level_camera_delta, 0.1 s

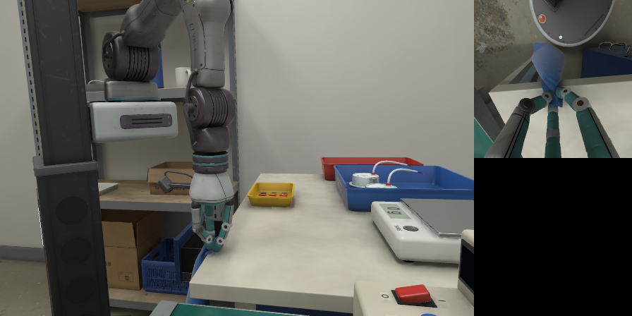R -48 220 516, -2 100 2, 72 0 69, 0, tips 0 -3 124, 8 5 126, -5 3 127. Camera 987, 0 14 99, 100 3 0

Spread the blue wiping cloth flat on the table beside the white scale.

R500500500500500500525t500517489i475486481m527485480
